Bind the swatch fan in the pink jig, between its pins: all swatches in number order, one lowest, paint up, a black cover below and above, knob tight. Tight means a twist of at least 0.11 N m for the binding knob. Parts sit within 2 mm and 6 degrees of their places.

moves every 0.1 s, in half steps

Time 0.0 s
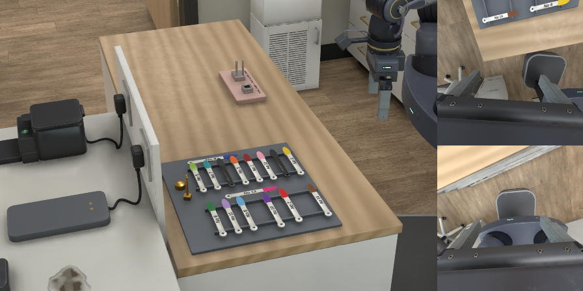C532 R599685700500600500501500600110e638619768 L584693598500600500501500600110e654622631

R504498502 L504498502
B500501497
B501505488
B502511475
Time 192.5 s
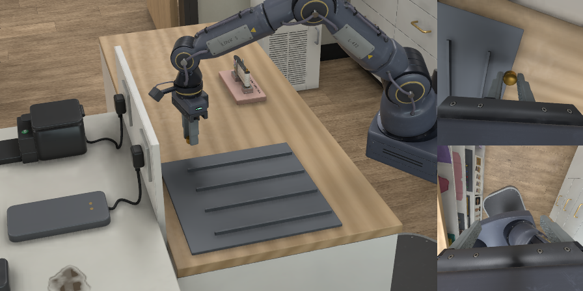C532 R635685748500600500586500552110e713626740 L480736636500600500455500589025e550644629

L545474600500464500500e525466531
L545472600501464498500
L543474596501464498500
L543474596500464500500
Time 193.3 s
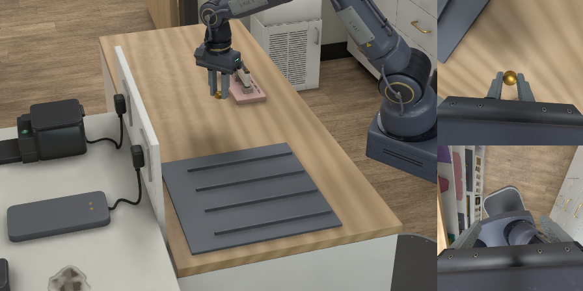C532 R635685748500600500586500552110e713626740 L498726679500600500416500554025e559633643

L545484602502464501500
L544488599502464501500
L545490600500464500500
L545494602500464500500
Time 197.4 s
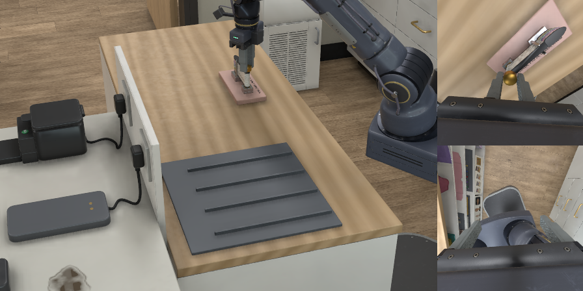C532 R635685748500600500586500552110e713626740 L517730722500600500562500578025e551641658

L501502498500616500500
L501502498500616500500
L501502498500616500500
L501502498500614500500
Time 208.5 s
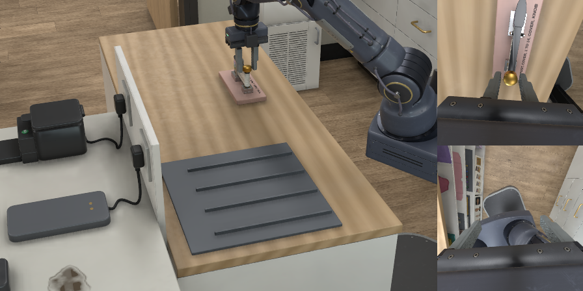C532 R635685748500600500586500552110e713626740 L517730721500600500591500542033e548644655

L502498501500384500500
L503498499500388500500e513490514
L501498498500386500500
L501498498500386500500
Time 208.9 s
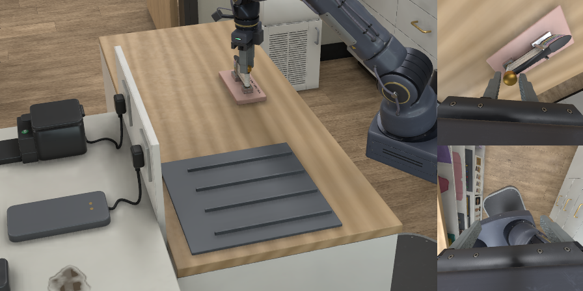C532 R635685748500600500586500552110e713626740 L517730722500600500533500594033e552641658

L501498498500384500500
L503498499500388500500
L503498499500386500500
L502498501500386500500e514490516
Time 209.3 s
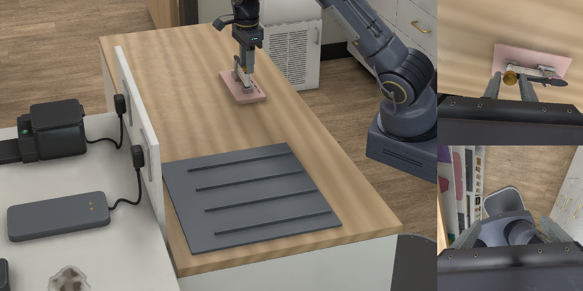C532 R635685748500600500586500552110e713626740 L517730722500600500455500589033e556638662

L501498498500386500500
L501500498500388500500
L501500498499386502500
L503498499500388500500
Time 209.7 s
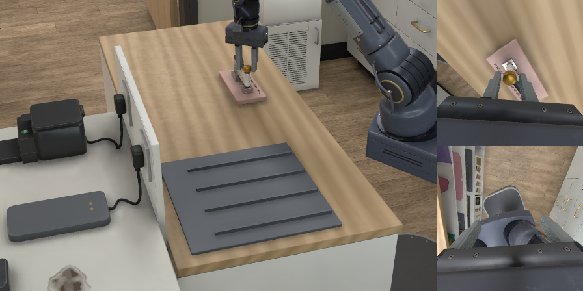C532 R635685748500600500586500552110e713626740 L517730722500600500408500538033e559636666

L501498498500394500500e512494515
L501498498500428500500
hold
L501498498500496500500
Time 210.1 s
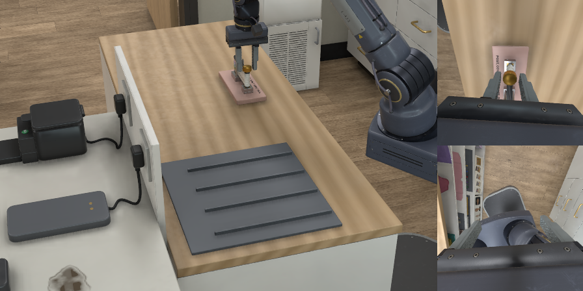C532 R635685748500600500586500552110e713626740 L517730722500600500402500478033e561635668

L501498498500500500482
hold
hold
hold
hold
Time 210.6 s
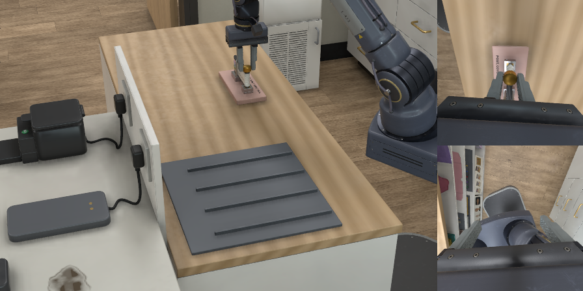C532 R635685748500600500586500552110e713626740 L517730722500600500402500478024e561635668

hold
L503500499500508500500
L503500499500546500500
L503500499500586500500
L501502498500608500500
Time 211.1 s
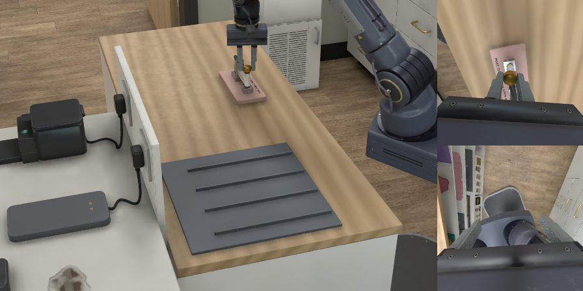C532 R635685748500600500586500552110e713626740 L517730722500600500400500508024e560635667

L501502498501612498500
L501502498501616498500
L501502498500616500500e477514479
L501502498500614500500
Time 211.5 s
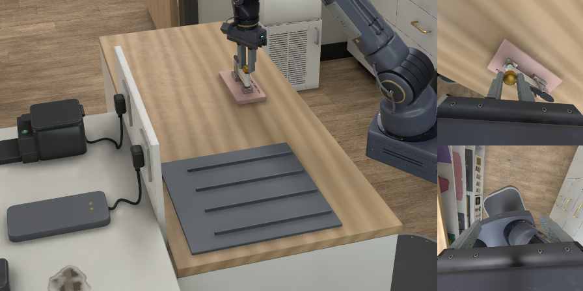C532 R635685748500600500586500552110e713626740 L517730722500600500437500578024e556637663

L501502498500612500500
L501502498500614500500
L501502498500612500500
L501502498500614500500
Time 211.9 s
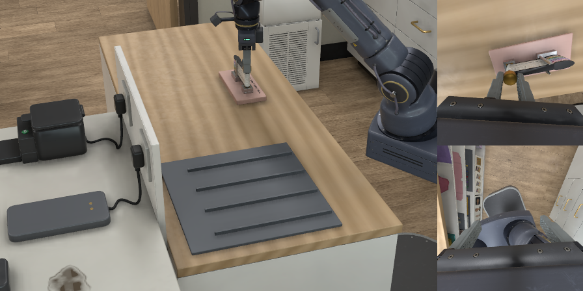C532 R635685748500600500586500552110e713626740 L517730722500600500512500599024e553640659

L501502498500614500500e480518483
L501502498500614500500
L501502498500614500500
L501502498500612500500
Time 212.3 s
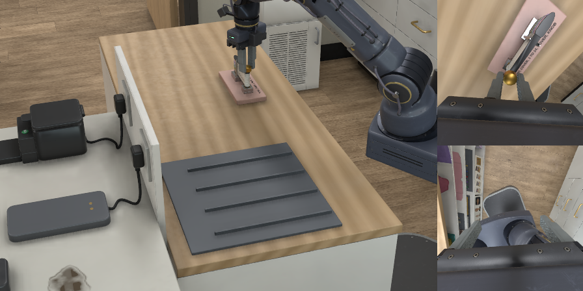C532 R635685748500600500586500552110e713626740 L517730722500600500580499561024e549643656

L501502498500616500500
L501502498500614500500e480520485
L501502498500614500500
L501502498500616500500
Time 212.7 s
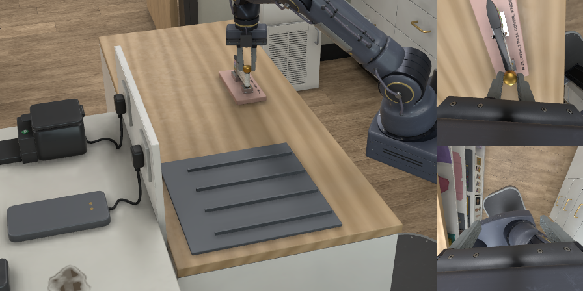C532 R635685748500600500586500552110e713626740 L517730722501600500599499484024e546646653

L501502498500614500500
L501502498502616501500e482524486
L501502498502616501500
L501502498502616501500
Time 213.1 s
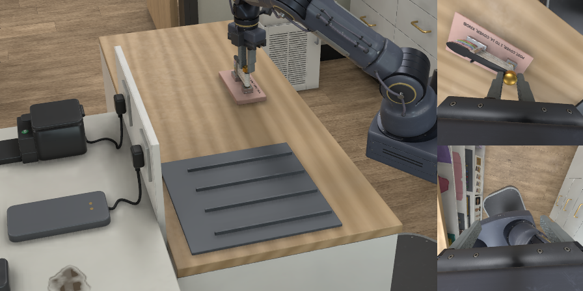C532 R635685748500600500586500552110e713626740 L517730722500600500565500424024e542650651

L500502500500614500500
L500502500500614500500e480526490
L502502501500606500500
L501502498502570501500
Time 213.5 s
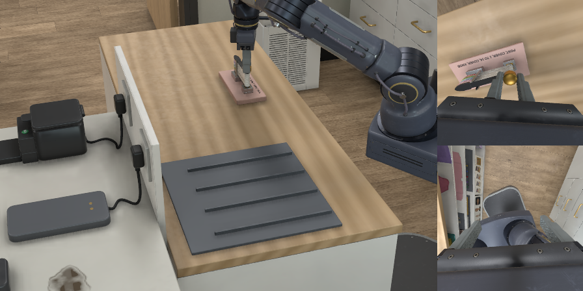C532 R635685748500600500586500552110e713626740 L517730722500600499482500402024e539655649

L503502499502528501500
hold
L500502500500500500500
hold
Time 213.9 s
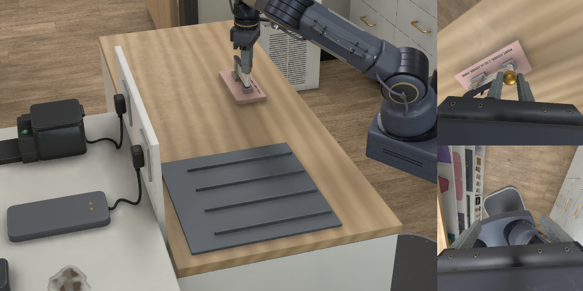C532 R635685748500600500586500552110e713626740 L517730722500600500469500405024e539655648

hold
L503502499500500500510
L503502499500498500508
hold
hold
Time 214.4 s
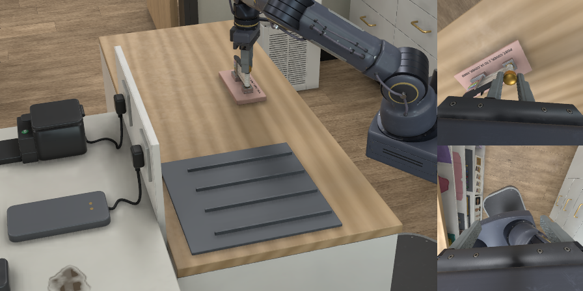C532 R635685748500600500586500552110e713626740 L517730722500600500469500405024e539655648

hold
hold
hold
hold
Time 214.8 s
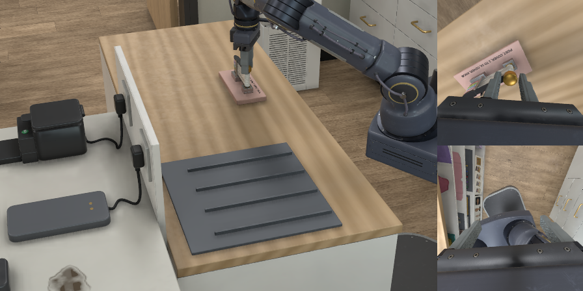C532 R635685748500600500586500552110e713626740 L517731722500600500470500405032e539655648

L501498498500492500500
L501498498500456500500
L500498500500414500500
L502498501500392500500
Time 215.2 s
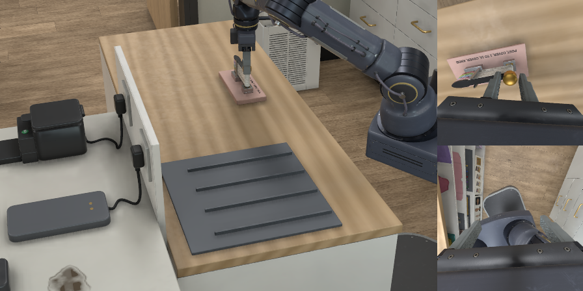C532 R635685748500600500586500552110e713626740 L516731722501600500509500400032e540653649

L503498499499388502500e513482509
L503498499499386502500
L503498499500386500500
L501498498502386501500
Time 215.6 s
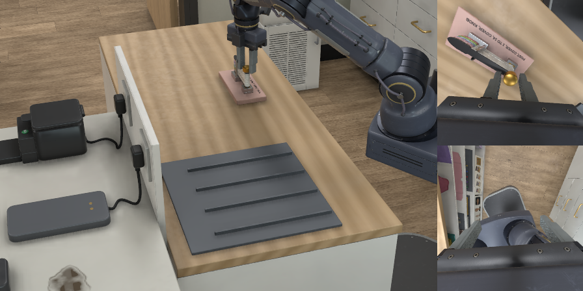C532 R635685748500600500586500552110e713626740 L517730722500600500578500437032e543649652

L501498498500386500500
L501498498500386500500e511486513
L500498500500384500500
L503498499500386500500
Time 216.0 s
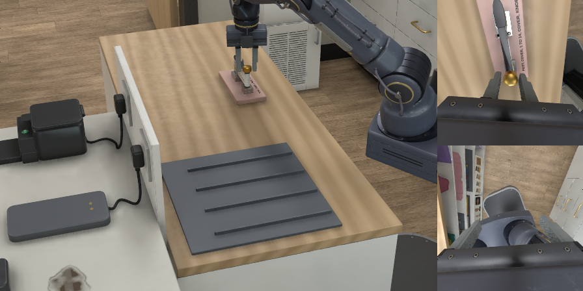C532 R635685748500600500586500552110e713626740 L516730722500600500599500513032e546646654

L503498499500386500500
L501498498500388500500
L501498498500386500500e513488514
L503498499500384500500
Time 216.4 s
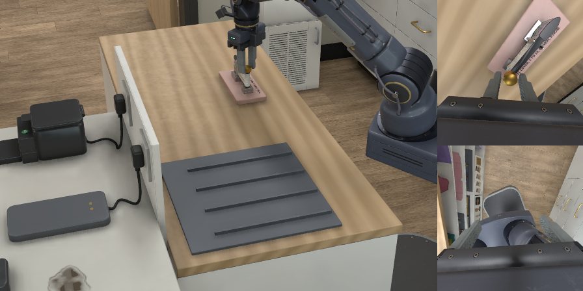C532 R635685748500600500586500552110e713626740 L517730722500600500560500580032e550642657

L503498499500388500500
L502498501500386500500
L501498498500384500500
L501498498500384500500e514490516
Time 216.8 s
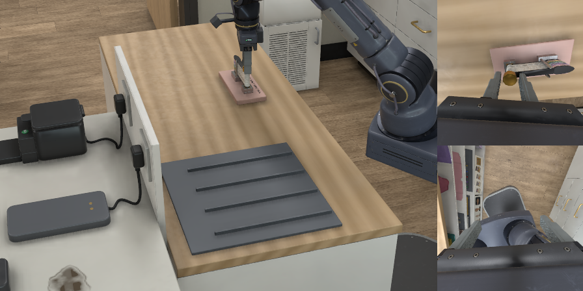C532 R635685748500600500586500552110e713626740 L517730722500600500484500599032e553639660

L501498498500386500500
L501498498500386500500
L501498498500386500500
L503498499500388500500
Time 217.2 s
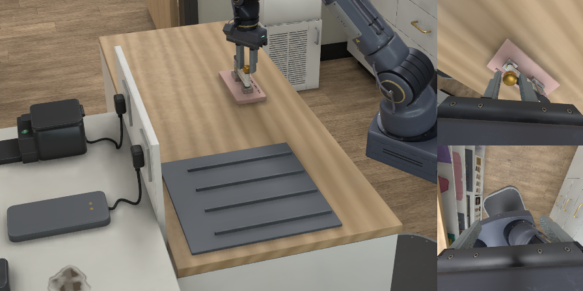C532 R635685748500600500586500552110e713626740 L517730722500600500417500556032e557637664

L503498499500386500500e513494518
L503498499500386500500
L501498498500394500500
L501498498500432500500
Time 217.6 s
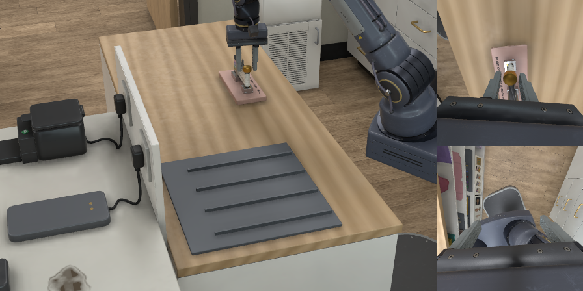C532 R635685748500600500586500552110e713626740 L517730722500600500401500484032e560635667

L500500500500472500500
hold
L501500498500500500483
hold
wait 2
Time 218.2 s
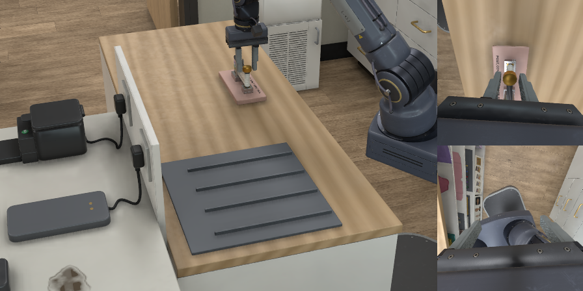C532 R635685748500600500586500552110e713626740 L517730722500600500402500479032e561635668

hold
hold
L503498499499508502500
L503498499500546500500
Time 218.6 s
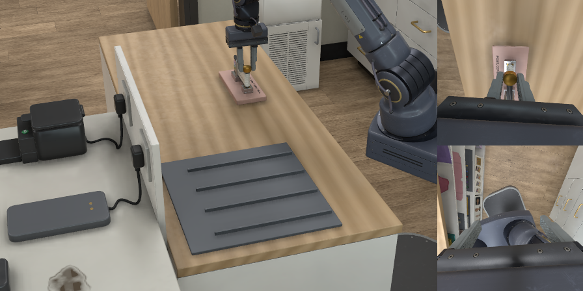C532 R635685748500600500586500552110e713626740 L517730722500600500402500479024e561635668

L501500498500586500500
L501500498500608500500
L501500498500614500500e477512479
L501500498500614500500
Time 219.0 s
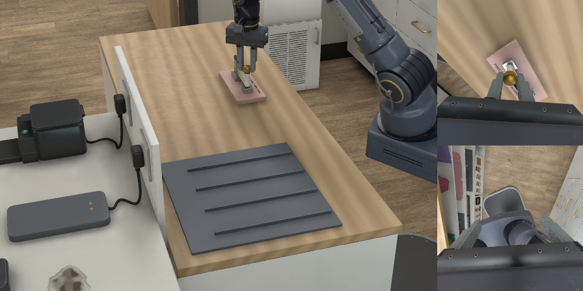C532 R635685748500600500586500552110e713626740 L517730722500600500411500546024e558636665

L501500498500616500500
L501500498500612500500
L501500498500614500500
L501500498500614500500
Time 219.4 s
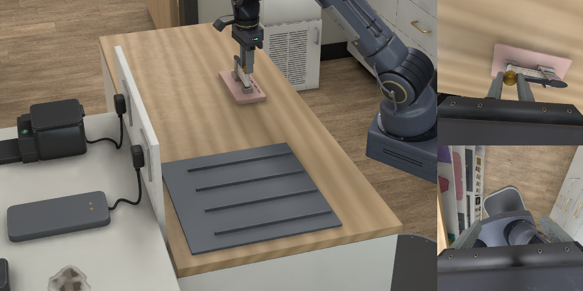C532 R635685748500600500586500552110e713626740 L517730722500600500471500596024e554638661

L501500498500616500500e478518482
L501500498500614500500
L501500498500614500500
L501500498500614500500
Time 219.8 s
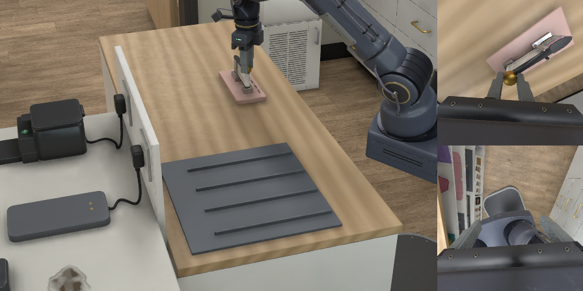C532 R635685748500600500586500552110e713626740 L517730722500600500550500587024e551641657

L501500498500616500500
L501500498500616500500
L501500498500614500500e480520485
L501500498499614502500
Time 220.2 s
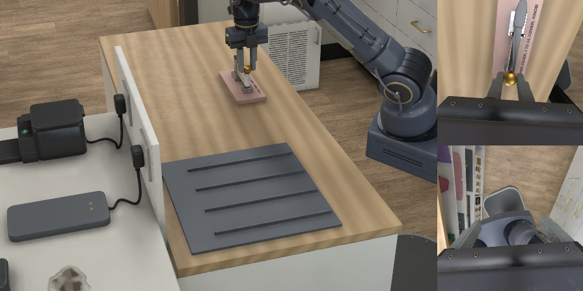C532 R635685748500600500586500552110e713626740 L517730722500600500597499524024e547645655

L501500498500614500500
L503500499500614500500
L501500498500612500500
L503500499502616501500e480522485
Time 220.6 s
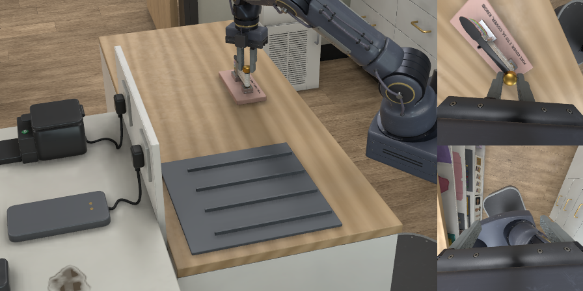C532 R635685748500600500586500552110e713626740 L517730722500600500590500456024e544648652

L501500498500616500500
L501500498500616500500
L501500498500614500500
L503500499500612500500e483526489
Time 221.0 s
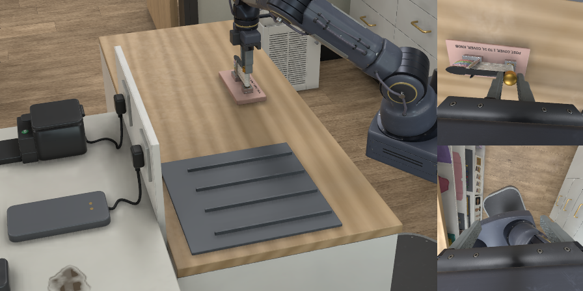C532 R635685748500600500586500552110e713626740 L517730722500600500519500402024e541652650

L503500499500606500500
L501500498500570500500
hold
L501500498500504500500
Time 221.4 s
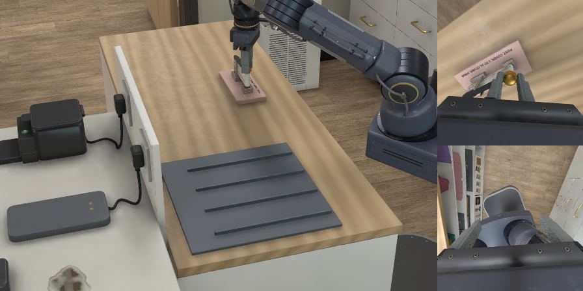C532 R635685748500600500586500552110e713626740 L517730722500600500469500405024e539655648

hold
L503500499500500500510
L503500499500500500508
hold
L500500500
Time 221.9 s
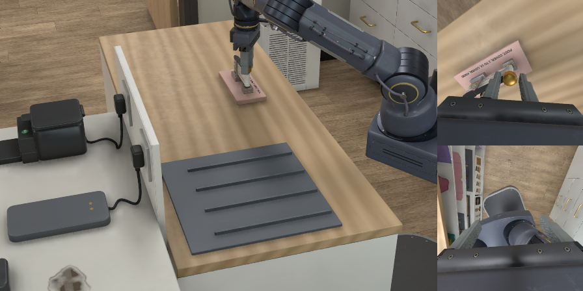C532 R635685748500600500586500552110e713626740 L517731721500600500469500405032e539656648

L500498500500492500500
L502498501500456500500
L503498499500416500500
L503498499499394502500
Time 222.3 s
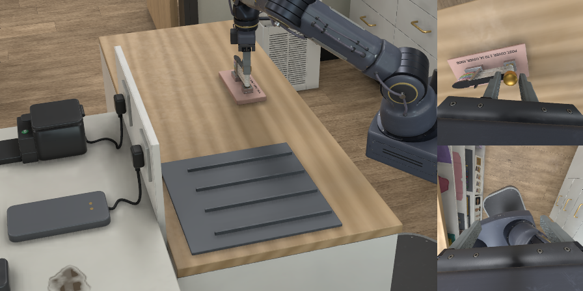C532 R635685748500600500586500552110e713626740 L516731722500600500508500400032e540654649

L501498498499390502500e513482509
L503498499500390500500
L501498498500388500500
L501496498500388500500
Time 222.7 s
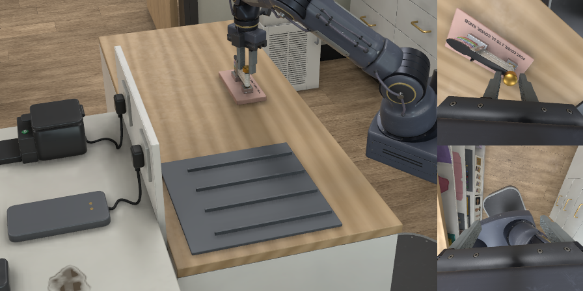C532 R635685748500600500586500552110e713626740 L516731722500600500576500435032e543650651

L501498498500388500500
L503500499500388500500e512486511
L503498499500388500500
L503498499500388500500
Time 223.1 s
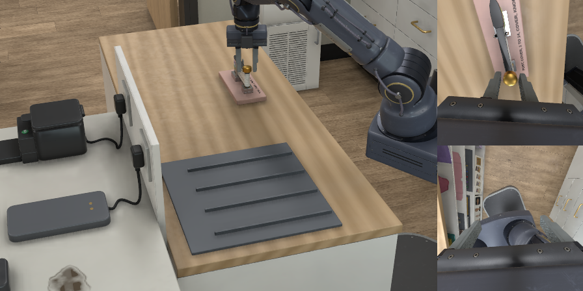C532 R635685748500600500586500552110e713626740 L517731722500600500600500499032e546646654

L501498498500390500500
L502498501500388500500
L500496500500386500500
L501498498500390500500e511488513
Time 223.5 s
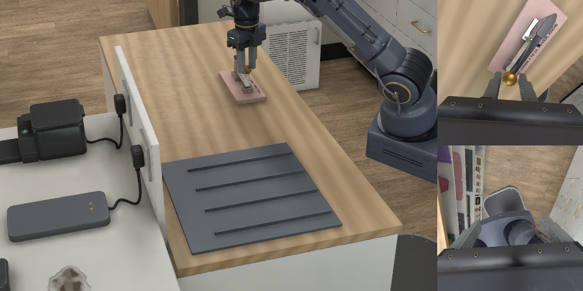C532 R635685748500600500586500552110e713626740 L516730722500600500565500576032e550642657

L501498498500390500500
L503500499500388500500
L503498499500386500500
L501498498500388500500
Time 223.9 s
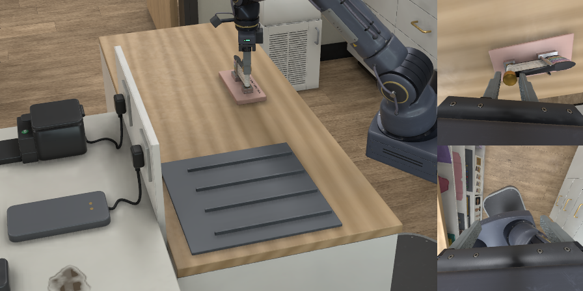C532 R635685748500600500586500552110e713626740 L517731722500600500491500600032e553640660

L501498498500388500500e512492515
L501498498500390500500
L501498498500390500500
L503498499500390500500
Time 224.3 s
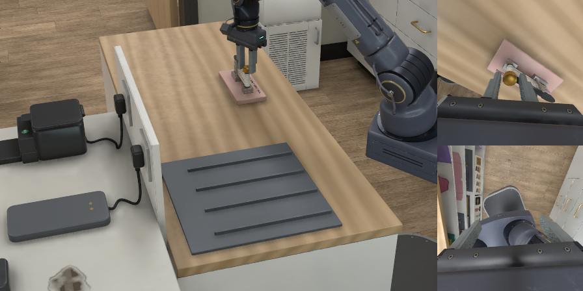C532 R635685748500600500586500552110e713626740 L517730722500600500431500572032e556637663

L503498499500394500500
L503498499500430500500
L501498498
hold
